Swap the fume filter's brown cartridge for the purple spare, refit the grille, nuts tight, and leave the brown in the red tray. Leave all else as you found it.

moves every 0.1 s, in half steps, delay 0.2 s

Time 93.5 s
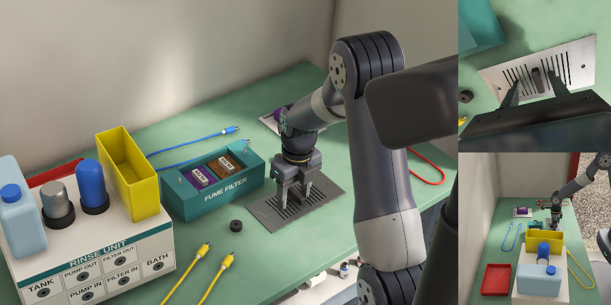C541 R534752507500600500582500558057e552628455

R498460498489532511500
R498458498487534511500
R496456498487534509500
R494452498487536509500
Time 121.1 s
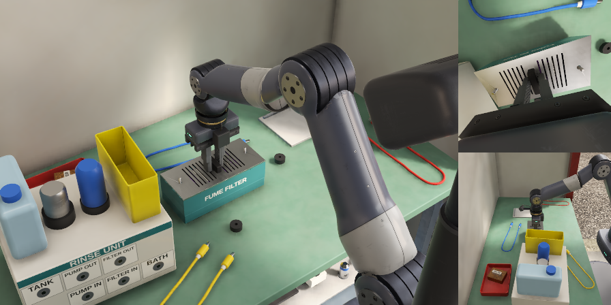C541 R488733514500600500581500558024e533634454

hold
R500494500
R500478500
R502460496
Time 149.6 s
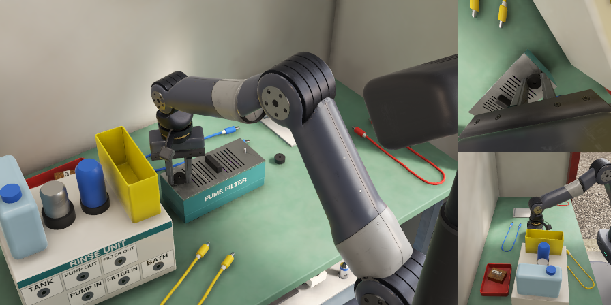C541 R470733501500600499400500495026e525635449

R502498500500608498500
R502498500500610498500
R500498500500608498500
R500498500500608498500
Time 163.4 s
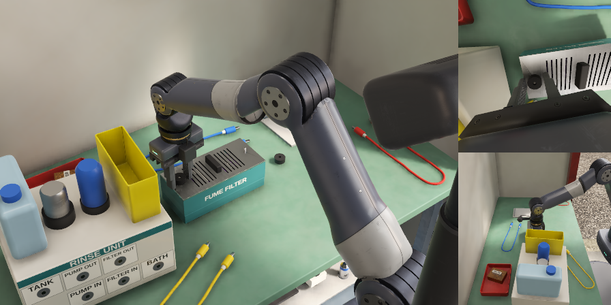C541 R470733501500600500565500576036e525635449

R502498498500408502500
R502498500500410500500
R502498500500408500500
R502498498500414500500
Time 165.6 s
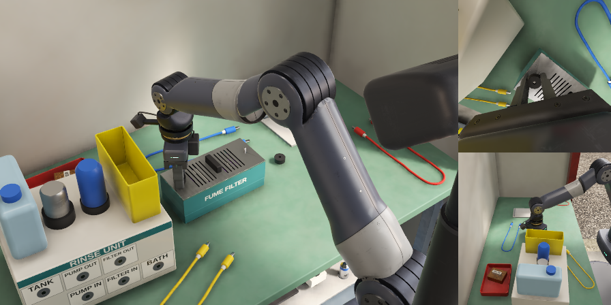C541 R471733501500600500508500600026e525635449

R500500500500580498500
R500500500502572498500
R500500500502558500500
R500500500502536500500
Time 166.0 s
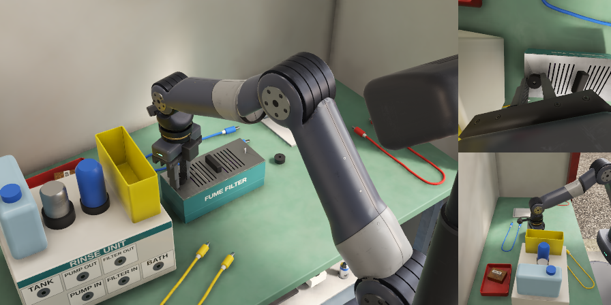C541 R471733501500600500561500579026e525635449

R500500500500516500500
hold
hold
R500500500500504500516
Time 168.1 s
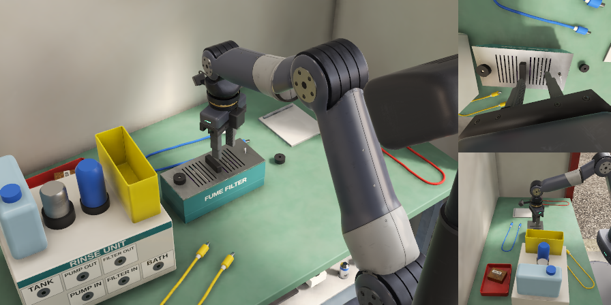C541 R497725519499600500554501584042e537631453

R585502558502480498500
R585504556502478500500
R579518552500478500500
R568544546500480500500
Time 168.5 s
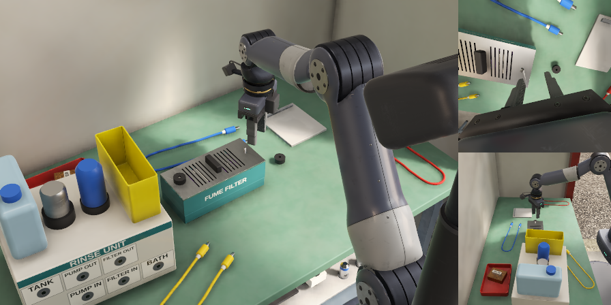C541 R515725532500600500540500592042e545633459

R546564532500480500500
R525574515502480500500
R508562504502484500500
R502540498500488500500
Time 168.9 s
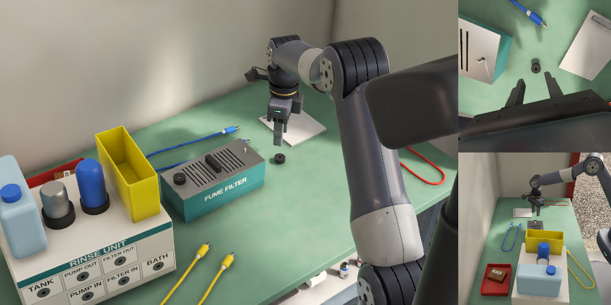C541 R528736541500600499525501597042e550638468

R502522498
R500510498
R500504498
hold
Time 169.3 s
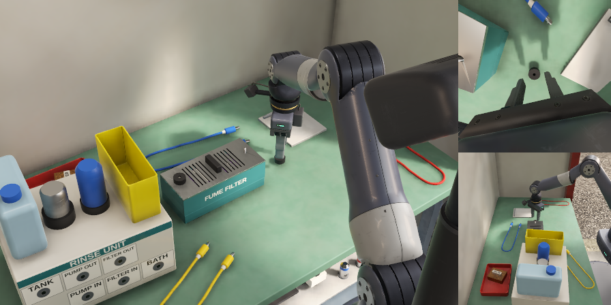C541 R529745541500600499518501598042e549642472

hold
hold
R500518498502502500500
R498536498
R498540500500502498500
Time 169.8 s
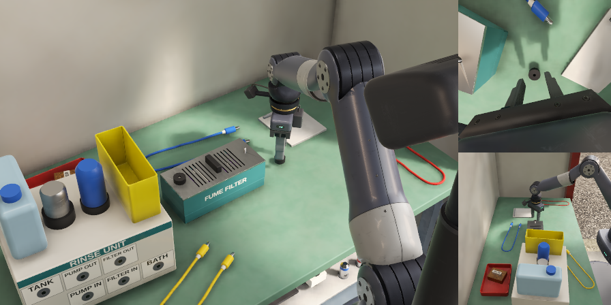C541 R528745541500600500518500598042e549642472

R500530500
R502516498
hold
hold
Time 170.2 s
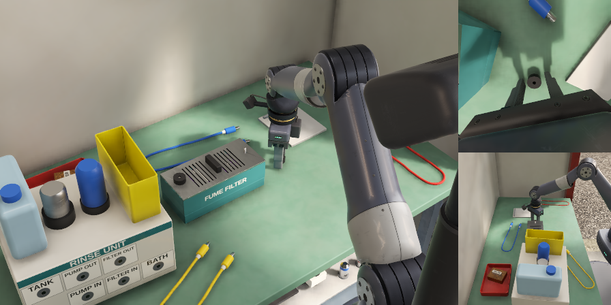C541 R528753541501600500519500598042e548646474

hold
R500498500500500502460
R500498500500500502460
R500498498500500500463
hold
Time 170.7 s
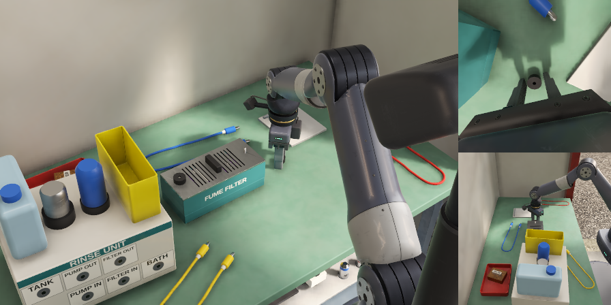C541 R528754541500600500519500598033e548646475

hold
hold
R502486498500496500500
R502462498500486500500
R500438500500476500500
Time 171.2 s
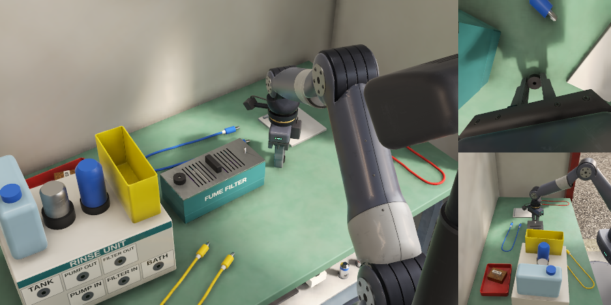C541 R528753541500600500519500598026e548646475

R500418500500468500500
R500408498500464500500
R498404496500462500500
R485408487500462500500
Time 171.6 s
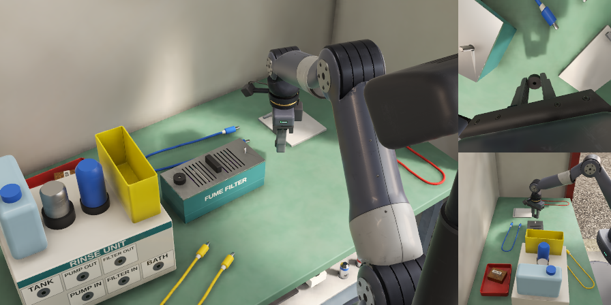C541 R528739541500600500499500600026e549641470

R465418476500462500500
R446440463500462500500
R432462452500462502500
R428484450500464502500
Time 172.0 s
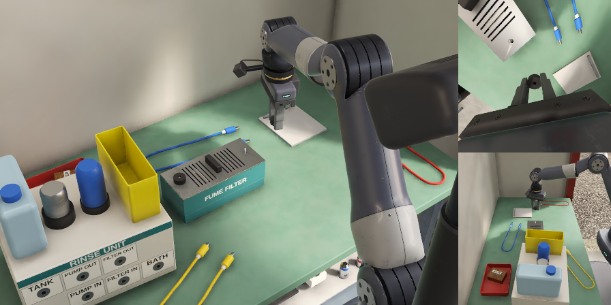C541 R523720538500600500471500596026e549634463

R432494454500462500500
R450504465500466500500
R473514481500474500500
R492518494498484502500
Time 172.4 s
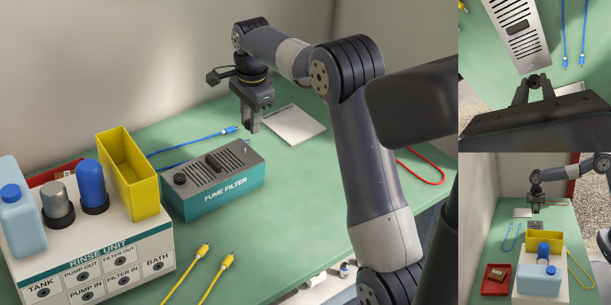C541 R508717528500600500445500583026e544631456

R500514498
R502506498500498500500
hold
hold
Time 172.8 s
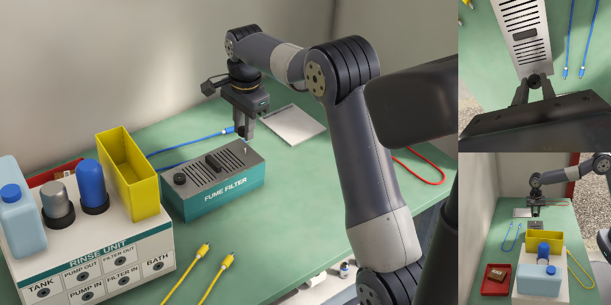C541 R506720526500600499437500577026e543631456

hold
R504520500
R506540502
R504542502
R502532500
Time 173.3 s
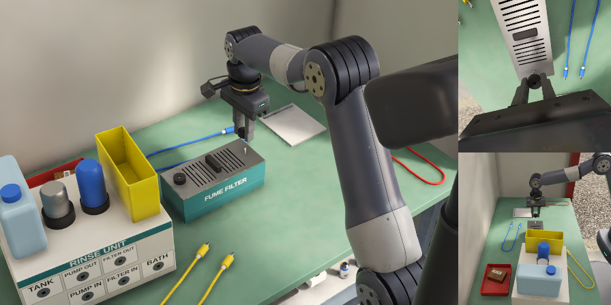C541 R506722526500600500436500577026e542632457

R502524498
R502518498
R502518498
R502516500
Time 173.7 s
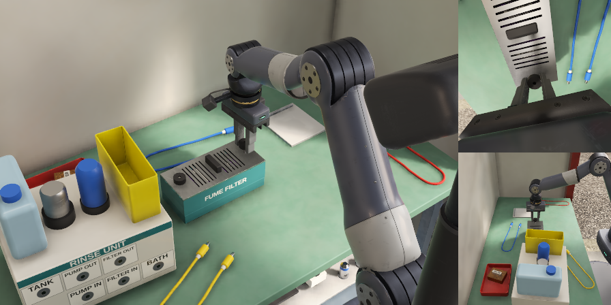C541 R506730526500600500436500577026e541634459

hold
hold
R502506498500544500500
R502506498502588500500
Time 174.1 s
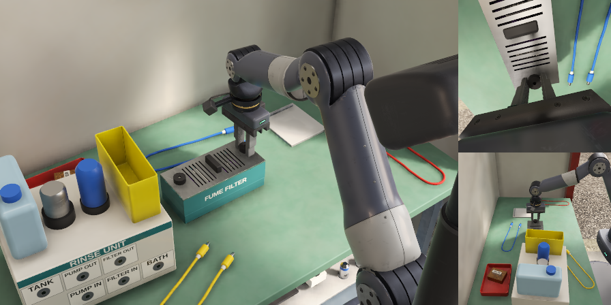C541 R506732526500600500436500577025e541634460

R502506498500604500500
R502506498500604500500
R502506498500604498500
R502506498500606498500
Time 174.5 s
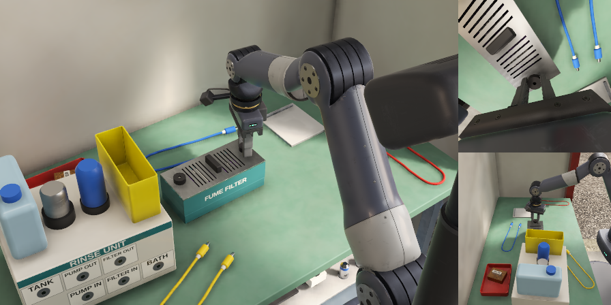C541 R506732526500600500482500598025e541634460

R502506498500606500500
R500506498500606500500
R500506498500608498500
R500506498500606498500
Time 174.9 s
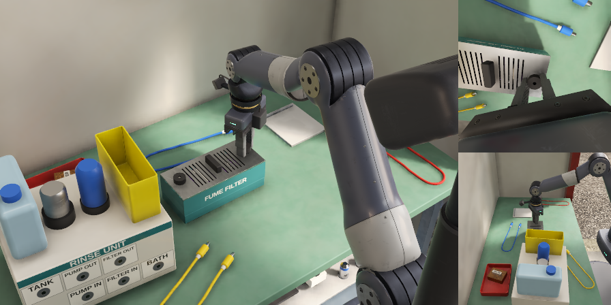C541 R506732526500600500557500583025e541634460

R500506498500606498500
R500506498500606498500
R500506498500606498500
R500506498500606498500
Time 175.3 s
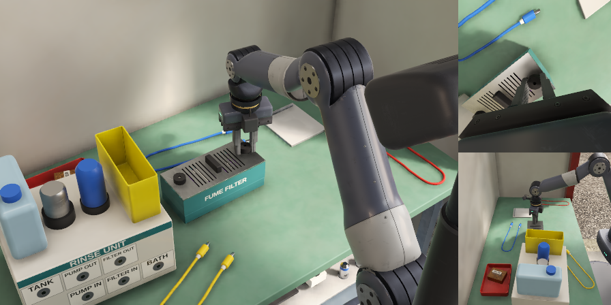C541 R506732526500600500598500517025e541634460

R500506498500606498500
R500506498500604498500
R500506498500606498500
R500506498500606498500
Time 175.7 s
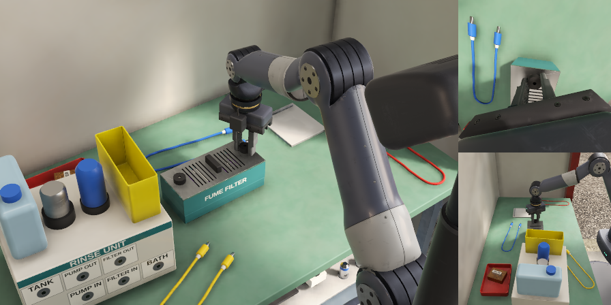C541 R506733526500600500582500443025e541634460

R500506498500606498500
R500506498498606498500
R500506498498606498500
R500506498498604498500
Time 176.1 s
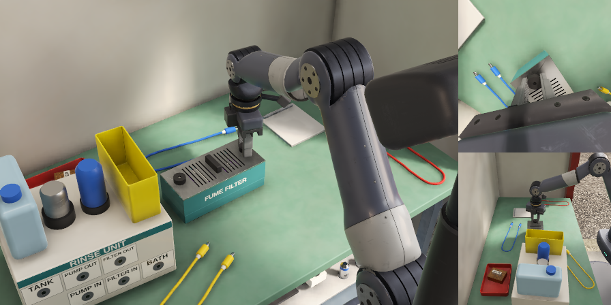C541 R506733526500600500517501401025e541634460

R500506498498606500500
R500506498498598500500
R500506498498562500500
R500506498498524500500
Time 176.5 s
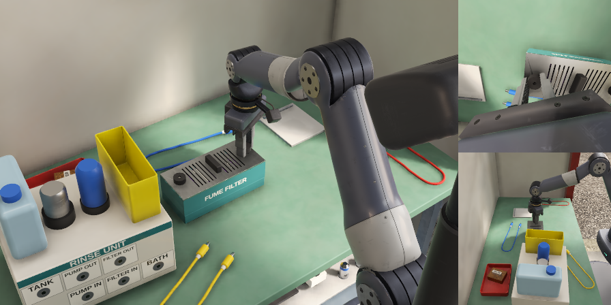C541 R506733526500600500442500418025e541634460

hold
hold
R500506498498500500511
hold
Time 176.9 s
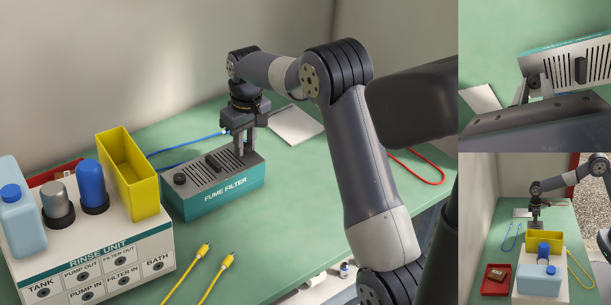C541 R506733526500600500422500437025e541634460

hold
hold
R502498500500492500500
R502498500500454500500
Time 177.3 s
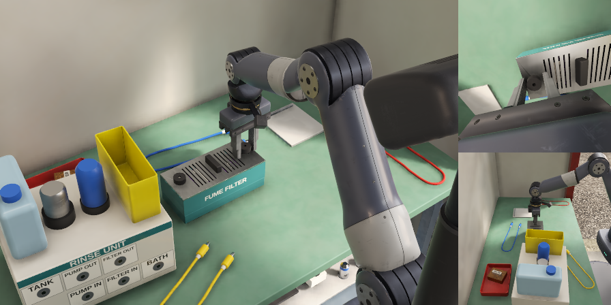C541 R506734526500600500422500437036e541635460

R500498498500414500500
R500498498500396502500
R502498498500392502500
R502498500500392500500
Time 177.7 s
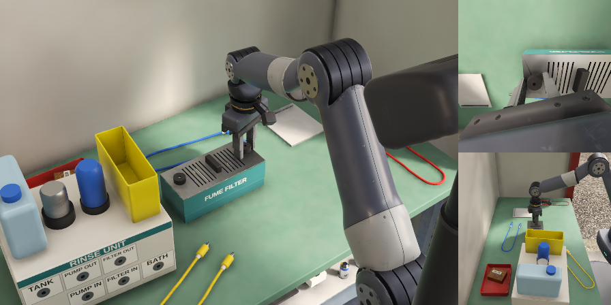C541 R506733526501600500447500415036e540635460

R500498500500392500500
R500498498500390500500
R502498498500390500500
R502498498500392500500
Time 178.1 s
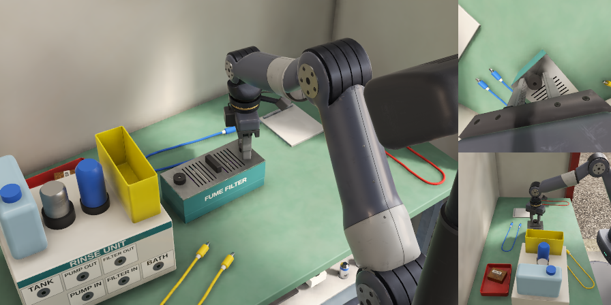C541 R506733527501600500526500403036e540635460

R502498500498392502500
R502498500498392502500
R502498500500390500500
R500498498500390500500
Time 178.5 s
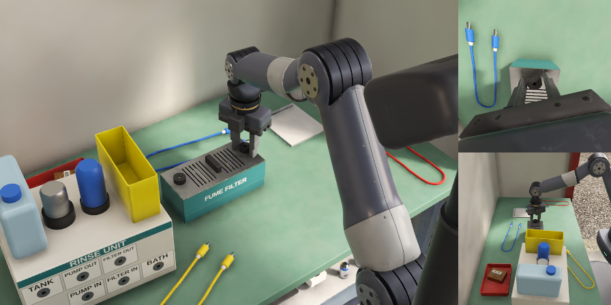C541 R506733526501600500588499453036e541635460

R500498498500392500500
R502498498500392500500
R502496498500392502500
R500496500500392502500
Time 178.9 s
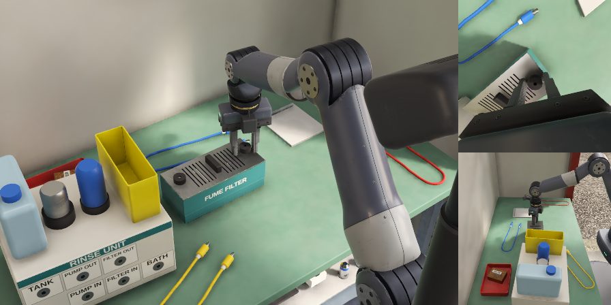C541 R506733526501600500594499533036e541635460

R500498500500390500500
R500498498500392500500
R502498498500390500500
R502498498500390500500
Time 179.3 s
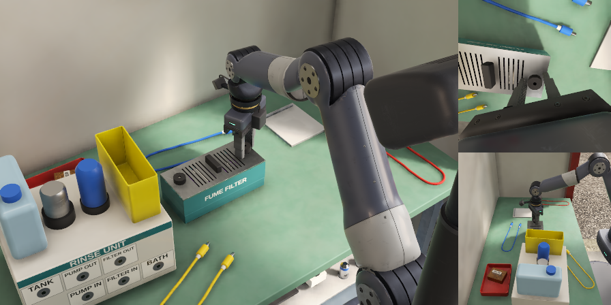C541 R506733526500600500540500592036e541634460

R502498500500392500500
R502498500500392500500
R502498498500390500500
R500498498500392500500
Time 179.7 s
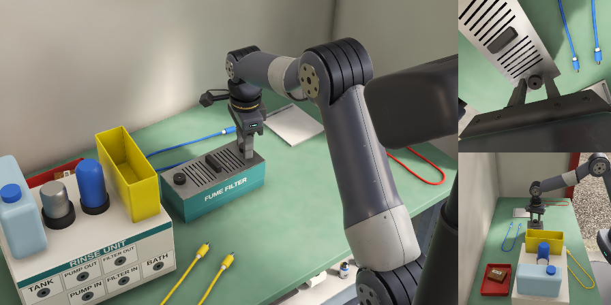C541 R506733526500600500460500592036e541634460

R500496498500392502500
R502498498498392502500
R502498500500398500500
R502498500500436500500
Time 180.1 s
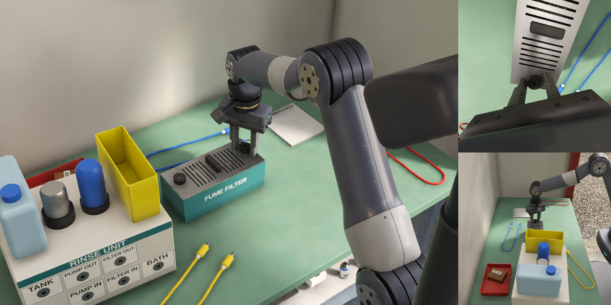C541 R506732526500600500406500533036e541634459

R500498498500476500500
hold
hold
R502498498500500500464
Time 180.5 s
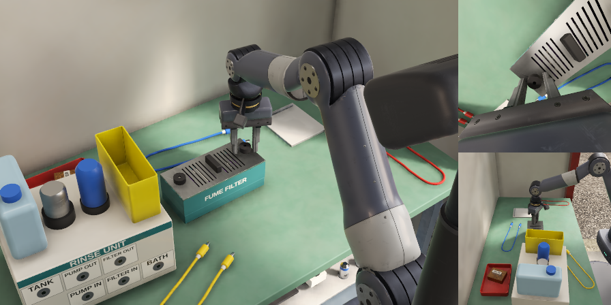C541 R506732526500600500401500485036e541634460

hold
hold
hold
R500500500500508500500
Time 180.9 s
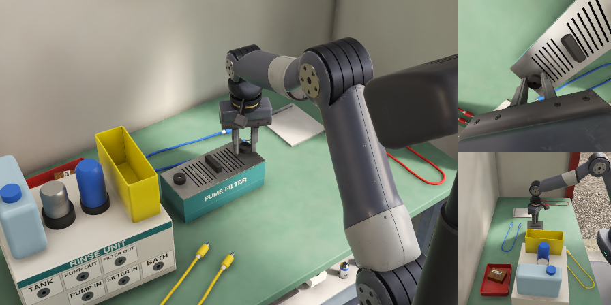C541 R506732526500600500401500484027e541634460

R500500500500546500500
R500500500500588500500
R500500500500606500500
R500500500502610500500
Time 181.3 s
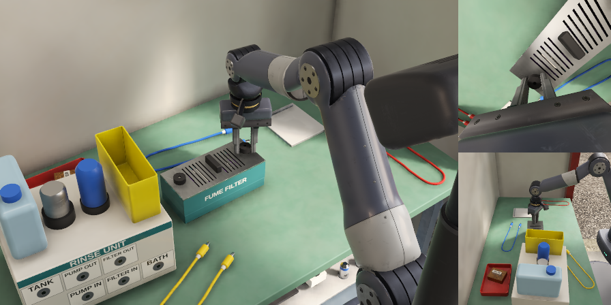C541 R506732526500600500400500499027e541634460

R500500500502608500500
R502500498500608500500
R502500498500610500500
R502500498500610498500
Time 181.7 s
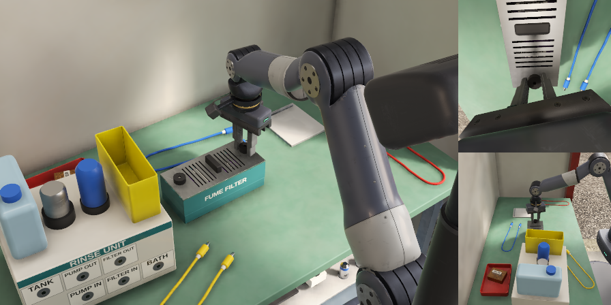C541 R506732526500600500430500571027e541634459

R502500498500608498500
R502500498500608498500
R502500498500610498500
R502500498500610498500
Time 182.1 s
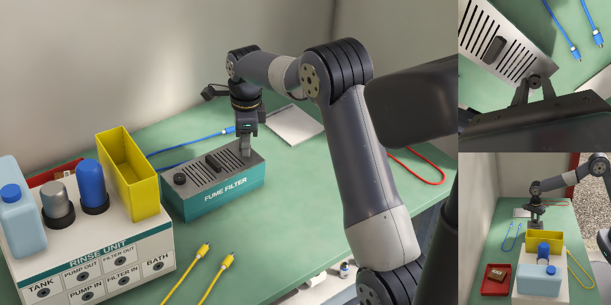C541 R506732526500600500504500600027e541634459

R502500498500608500500
R502500498500608500500
R502500498500610498500
R502500498500610498500
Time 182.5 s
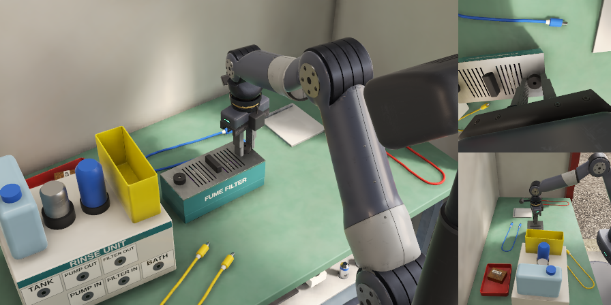C541 R506732527500600500576500565027e541634460

R500500498500610498500
R500500496500610498500
R500500496500608498500
R500500496500608498500
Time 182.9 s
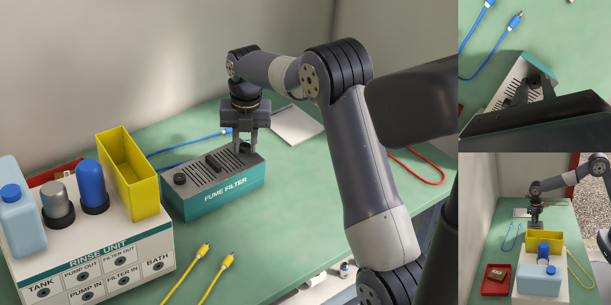C541 R506732527500600500599500488027e541634460

R500500498500610498500
R500500498500610498500
R500500498500608498500
R500500498500608498500
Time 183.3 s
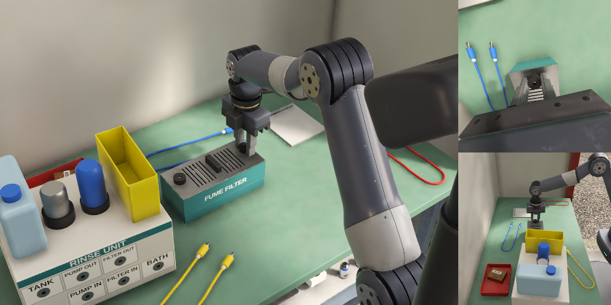C541 R506732527500600500558500419027e541634460

R500500498500610500500
R500500498500610500500
R500500498500608500500
R500500498500602500500
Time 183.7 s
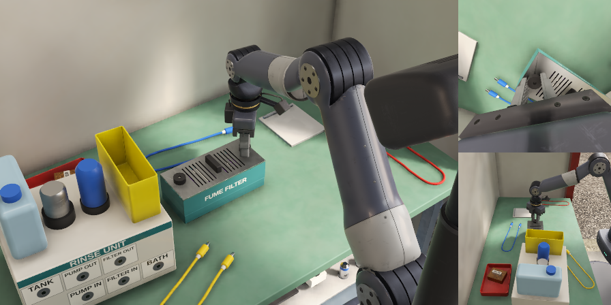C541 R506732526500600500480500402027e541634460

R500500498500564500500
hold
R500500498500504500500
hold
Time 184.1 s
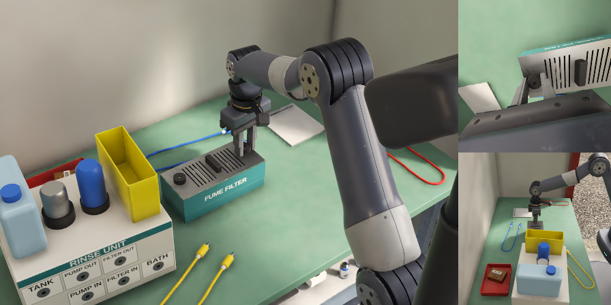C541 R506732526500600500423500436027e541634460

hold
R500500498500500500510
R500500498500500500509
hold
hold
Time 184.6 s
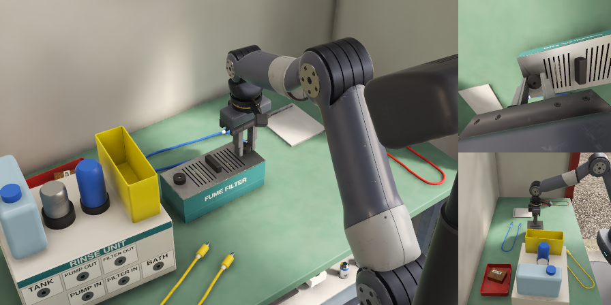C541 R506732526500600500422500438027e541634460

R502498500500492500500
R502498500500454500500
R502498500500414500500
R500498498500394500500
